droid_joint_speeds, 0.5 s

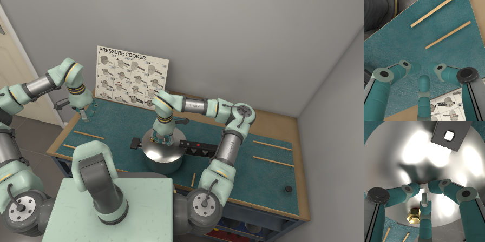R joints 92 32 -85 118 -126 117 68, 420 -112 165, 1 0 -100, -93 36 -1, 16, tips 0 -16 145, 15 6 146, -12 10 145. L joints 97 42 -82 100 -127 126 87, 498 223 226, 0 0 -100, 30 95 0, 13, tips 0 15 147, 12 -7 146, -13 -8 147. Torso joints 302. Base. Camera -151 -113 976, 64 -7 -76, -3 -100 7

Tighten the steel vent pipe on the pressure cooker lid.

[-0.02, 0.00, 0.02, 0.00, -0.02, 0.03, 0.17, 0.74, 0.000, 0.000, 0.000, -0.002, 0.002, 0.000, 0.000, -0.002, 0.000, 0.00, 0.00, 0.00, 0.00, 0.00, 0.00, 0.00, 0.91, 0.000, 0.000, 0.000, 0.000, 0.000, 0.000, 0.000, 0.000, 0.000, 0.000, 0.000, 0.000, 0.000]
